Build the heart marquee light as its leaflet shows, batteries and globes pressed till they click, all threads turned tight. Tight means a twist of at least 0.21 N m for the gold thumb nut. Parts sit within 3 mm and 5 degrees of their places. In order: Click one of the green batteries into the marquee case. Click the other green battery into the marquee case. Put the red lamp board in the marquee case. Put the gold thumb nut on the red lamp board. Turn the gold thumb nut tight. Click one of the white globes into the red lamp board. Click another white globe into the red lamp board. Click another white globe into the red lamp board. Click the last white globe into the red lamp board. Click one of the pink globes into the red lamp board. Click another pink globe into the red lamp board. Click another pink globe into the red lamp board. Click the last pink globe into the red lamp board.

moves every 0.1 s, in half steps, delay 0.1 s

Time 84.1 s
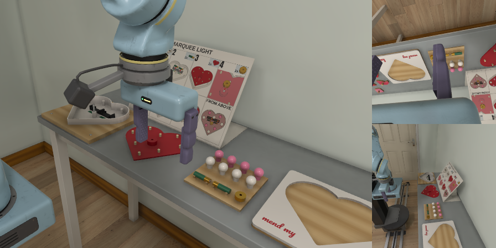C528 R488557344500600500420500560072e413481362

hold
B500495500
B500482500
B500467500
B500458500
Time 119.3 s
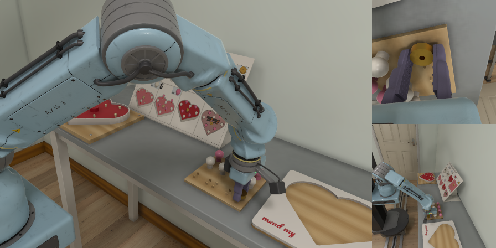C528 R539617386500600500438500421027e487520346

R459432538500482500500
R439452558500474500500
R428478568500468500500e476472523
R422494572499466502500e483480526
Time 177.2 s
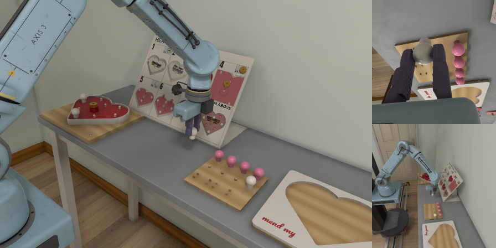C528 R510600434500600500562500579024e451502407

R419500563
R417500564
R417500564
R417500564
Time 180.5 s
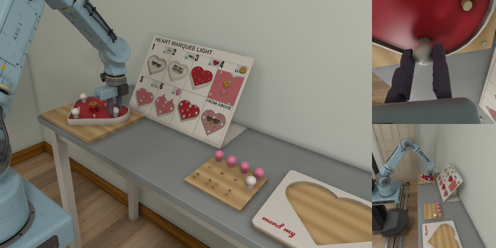C528 R446612482500600500562500579024e414507431

R500496500
hold
R500502500
R500504500502500501510
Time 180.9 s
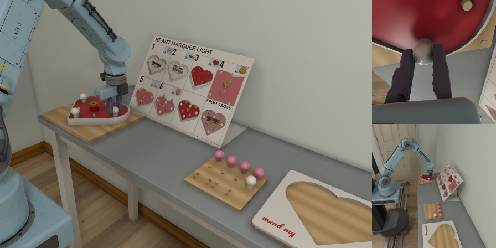C528 R446612482501600500562500578024e414507431

R500504500
hold
hold
hold
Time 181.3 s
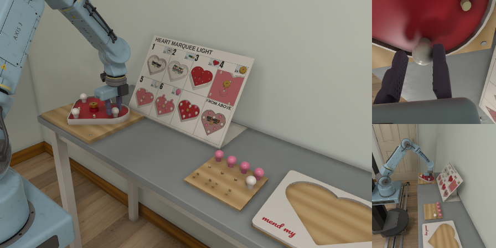C528 R446613482500600501562499578034e415507431

hold
R503478499
R510458495
R539458472
R567474449
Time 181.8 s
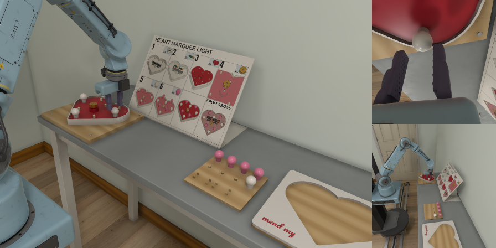C528 R448607481500600501562499579034e414505429

R583486436
R586494435
R587500433497500501500
R587498433
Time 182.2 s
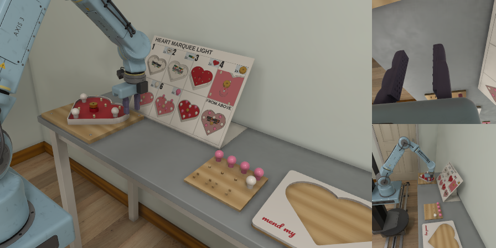C528 R469604465500600500562500579034e426501421

R584500434
R585500432
R587500433
R586500435
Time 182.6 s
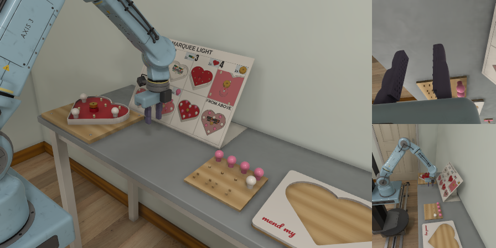C528 R486604453500600500562500579034e435500417

R587500433
R584500434
R584500434
R586502435
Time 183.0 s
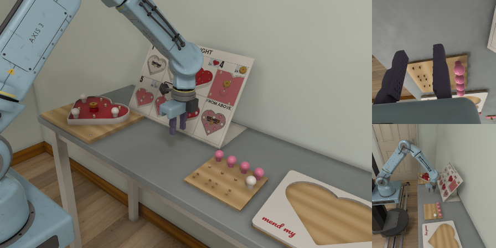C528 R505604438500600500562500579034e447502411

R587500433
R585500432
R585500432
R588502434500500500500
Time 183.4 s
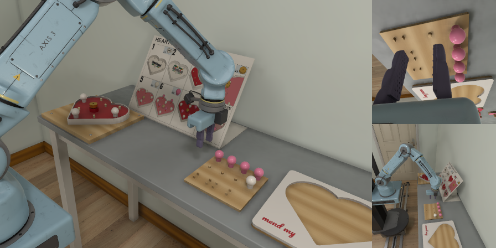C528 R524604424500600500562500579034e459506406

R586502435
R584504434
R575510439
R568518447
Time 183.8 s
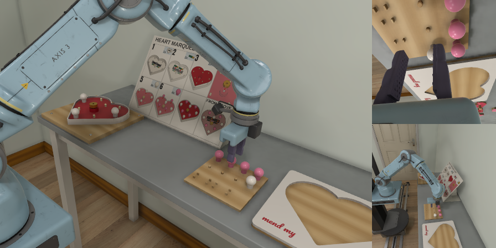C528 R542605409500600500562500579034e472512399

R546524464
R521526485
R506518496
R503506499
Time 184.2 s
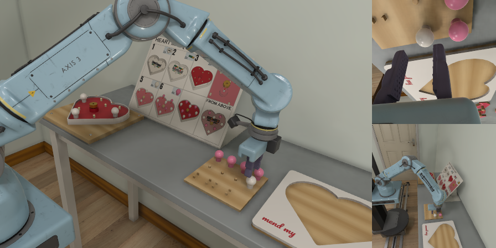C528 R551610403500600500562500579034e480519395

hold
R500500500
R498504499
R500518500
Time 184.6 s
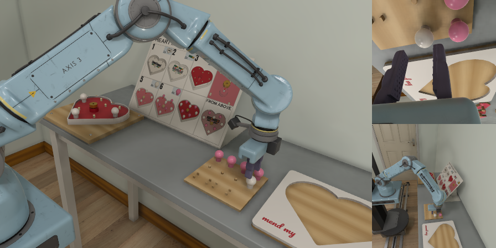C528 R551610403500600500562500579034e481520395

R500532500
R498536499
R499528497
R500516500
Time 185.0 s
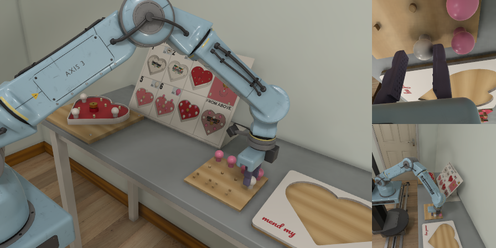C528 R551616403500600500562500579034e482522396

R500506500
hold
R500500500500500500466
R500500500
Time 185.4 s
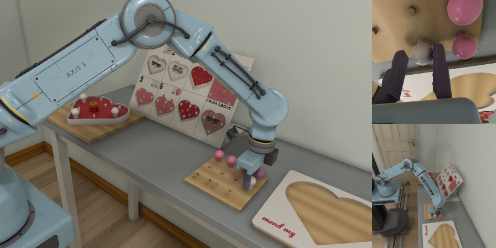C528 R551618403500600500562500579034e483523396

hold
hold
hold
hold
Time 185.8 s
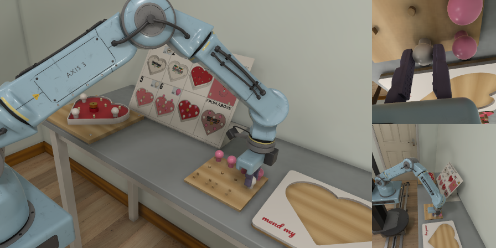C528 R551618403500600500562500579024e483523396

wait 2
R500476500
R497450503
R481428516
R461424534
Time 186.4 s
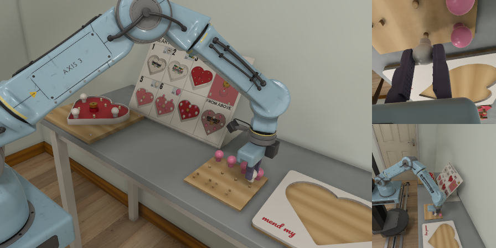C528 R550610403500600500562500579024e481521395

R438446553
R425472565
R418490571
R416496570e446470524
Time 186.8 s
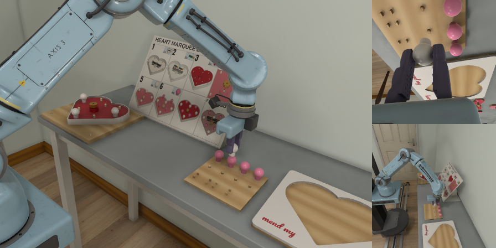C528 R536600415500600500562500579024e469510400

R416500572
R416500572
R416500570
R416500570
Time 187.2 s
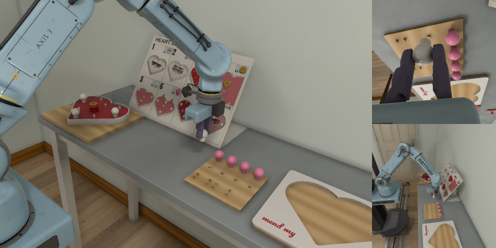C528 R517600431500600500562500579024e456504405

R415500574
R416500572
R416500572
R416498572
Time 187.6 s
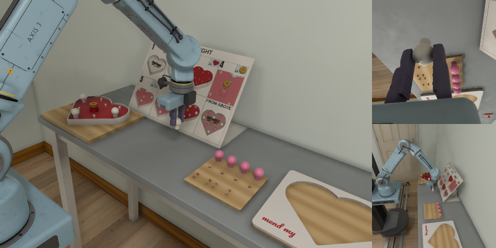C528 R498600446500600500562500579024e444501412

R416500572
R416500572
R415500574
R416500572
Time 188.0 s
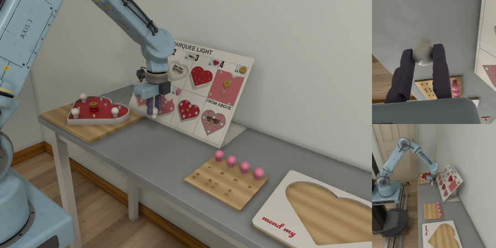C528 R480600462500600500562500579024e433500418

R416500572
R416500570
R416502572
R416502572
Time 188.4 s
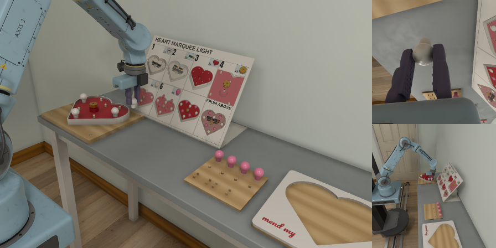C528 R461600477500600500562501579024e423502424

R416500572501500498500
R416500570
R422504568
R432508559
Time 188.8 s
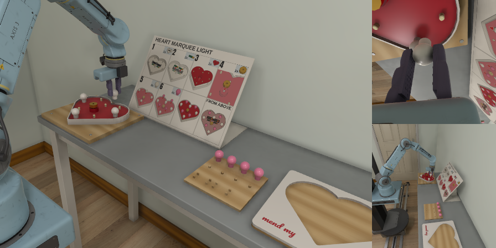C528 R442600493501600500562500579024e412507430

R452514541
R474518522
R490514509
hold
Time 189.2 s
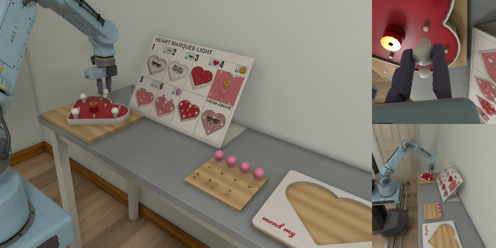C528 R433603501500600500562500579024e407512436

R500500500
hold
R500502500
R501516498
R501530498
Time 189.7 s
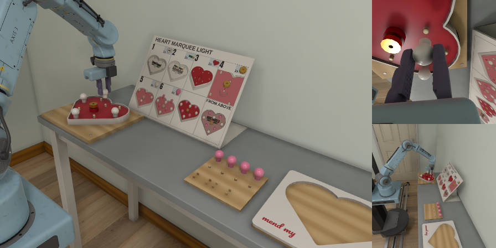C528 R433604501500600500562500579024e407513436

R502532501
R500528500
R500526500
R500522500
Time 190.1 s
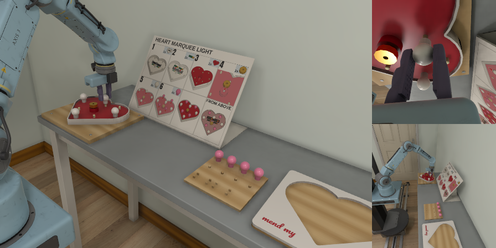C528 R433610501500600500562500579024e407515438

R501520498
R501520498
R501522498500500500500
R500518500
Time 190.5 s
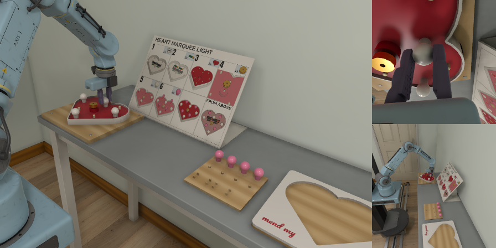C528 R433613501500600500562500579024e407516439

R500506500
R500496500
R500492500
hold
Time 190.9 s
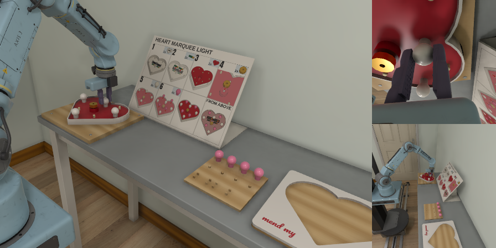C528 R433613501500600500562500579024e407516439

hold
hold
R500500500
R500504500499500502510
hold
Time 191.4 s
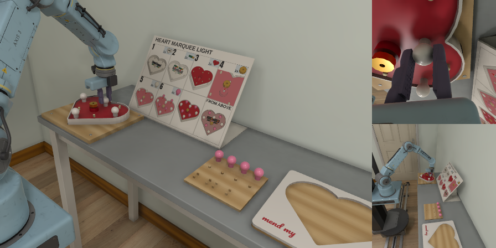C528 R433612501500600500562499579024e407516439

hold
hold
hold
hold
R503478499
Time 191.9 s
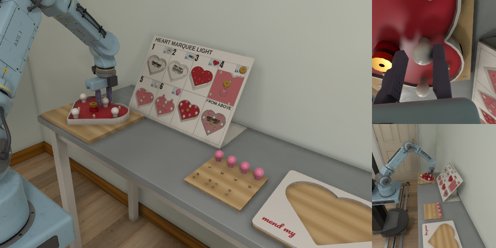C528 R433613501500600500562500579034e407516439

R513458494
R543458474
R573472451
R589484438
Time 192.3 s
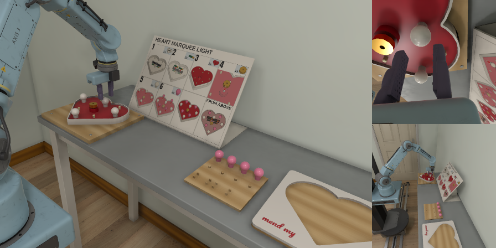C528 R439605497500600500562500579034e412510434

R590494435
R588500436
R590500435
R590500436
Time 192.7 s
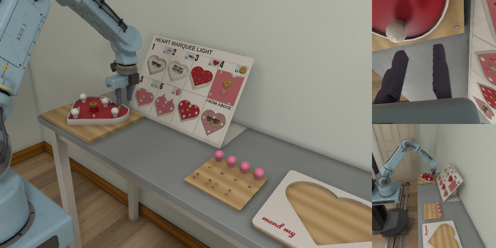C528 R459604483500600501562500579034e423506428

R592500435
R590500435
R590500435
R590500436
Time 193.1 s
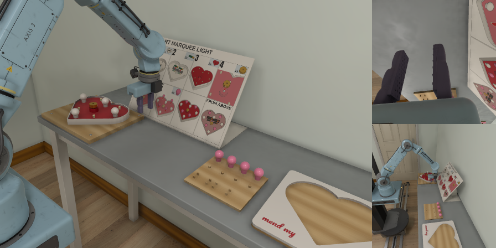C528 R477604471500600501562500579034e431505424

R589500438
R591500437
R592500435
R588500434
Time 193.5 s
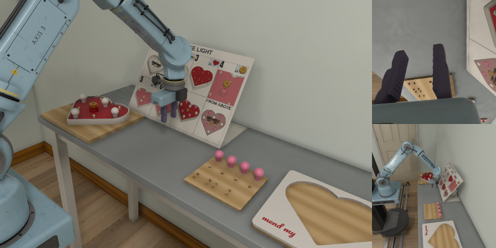C528 R497604457500600501562499579034e443506419

R590500435
R592502435
R590504436
R581510442e560524472
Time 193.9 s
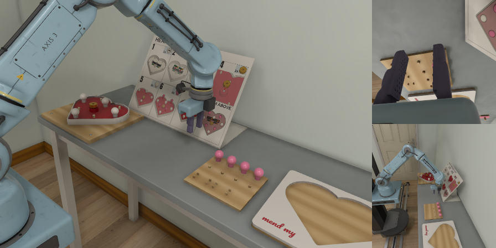C528 R517604443500600501562499579034e456509413

R572516449498500499500
R548524465
R524528484
R506518496
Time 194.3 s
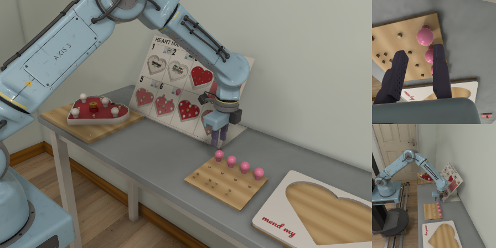C528 R533608432500600500562500579034e467515409

hold
R500500500
hold
R500502500
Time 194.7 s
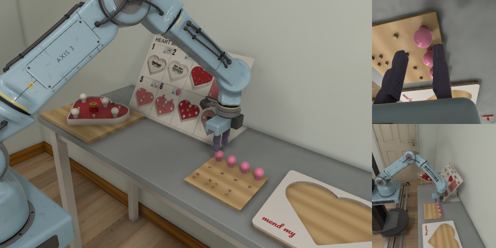C528 R534610431500600500562500579034e469516409

R498516499
R496532499
R496536499
R497528497
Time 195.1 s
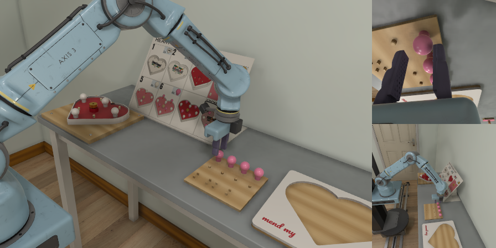C528 R533615431500600500562500579034e469517410

R499516497
R498506499
hold
R500500500500498500466
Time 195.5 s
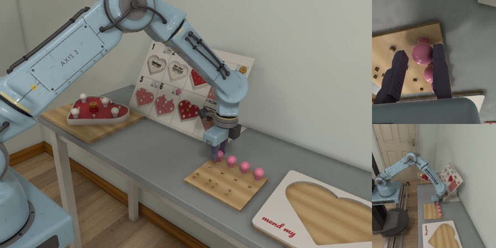C528 R533618431500600500562500579034e470519410

hold
hold
hold
hold
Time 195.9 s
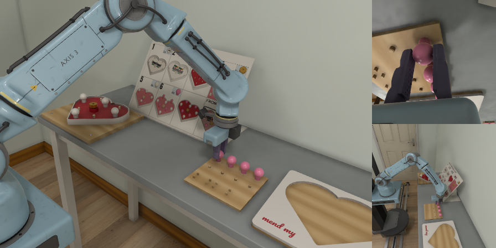C528 R533618431500600500561500579024e471519410

hold
R500476500
R497452503
R479432511
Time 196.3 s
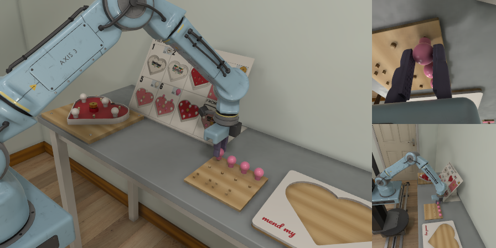C528 R533612431500600500561500579024e469516409

R459426522
R435444534
R417468542
R408488548
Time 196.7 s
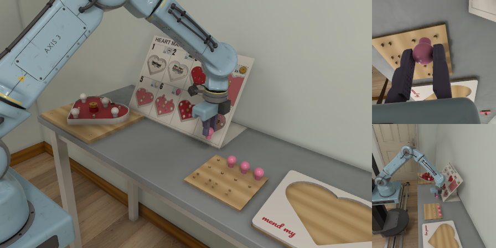C528 R522601437500600500561500579024e460509409

R404496548
R404500548
R406500547
R406500549
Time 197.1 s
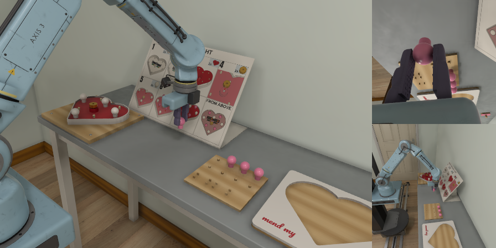C528 R498600448500600500561500579024e443501413

R406500547
R404500548
R404500548
R406500549
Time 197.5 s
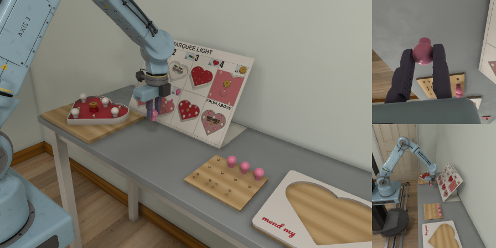C528 R480600457500600500561500579024e434499415

R406500549
R406500549502500501500
R406500549
R404500546
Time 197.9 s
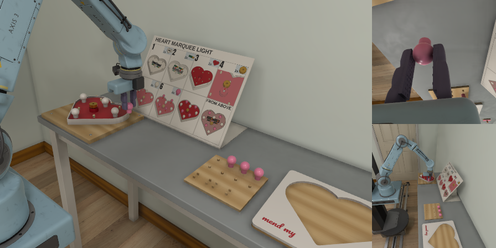C528 R459600467500600500561500579024e422497418

R404500548
R406500547500500500500
R406500549
R406500549e457510515
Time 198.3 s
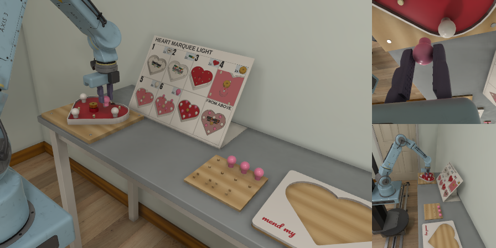C528 R435600479500600500561500579024e408499422

R408502548e460512514
R411504545
R422508540
R449512527
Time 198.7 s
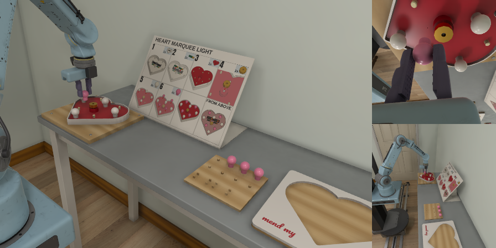C528 R418601487500600500561500579024e401501424

R471518514
R490512505
hold
hold
